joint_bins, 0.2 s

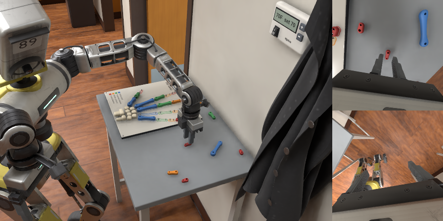R joints 6 113 28 127 -51 101 -135, 265 -305 295, 0 0 -100, 0 -100 0, 110. L joints 97 37 -114 78 -80 72 81, 525 231 42, 0 0 -100, 68 -74 0, 25. Torso joints 410. Base. Camera 644 -665 910, -18 76 -63, 97 24 1

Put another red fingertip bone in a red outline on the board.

128 128 128 128 128 128 128 255 123 127 127 126 126 123 128 59 128 128 128 128
